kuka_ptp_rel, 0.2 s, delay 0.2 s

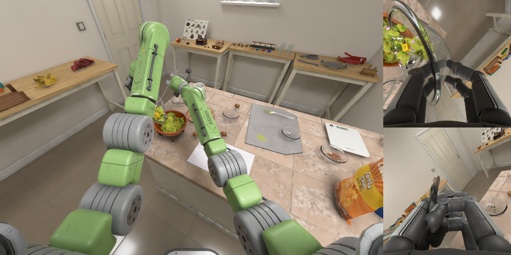R joints -19 39 36 36 32 -32 111, 846 115 291, 86 50 -8, 36 -73 -58, 0, tips 21 26 116, 18 -11 78, -18 -14 80, -18 19 115. L joints -8 56 53 18 31 -156 -22, 674 246 314, 16 50 -85, -23 85 46, 0, tips 19 4 145, 18 -10 146, -18 -12 147, -18 3 145. Torso joints 706. Base. Head 0 45. Camera 119 2 646, 71 0 -71, 0 -100 0

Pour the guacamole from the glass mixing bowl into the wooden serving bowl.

R: PTP_REL {A1 2.78, A2 -3.01, A3 1.94, A4 2.58, A5 4.77, A6 -3.57, A7 -2.58}
R: SET_index({index_x 0.0, index_y -0.6, index_z -1.9})
R: SET_middle({middle_x 0.0, middle_y -1.0, middle_z -0.7})
L: PTP_REL {A1 -0.01, A2 0.05, A3 -0.09, A4 0.01, A5 -0.04, A6 0.04, A7 -0.02}
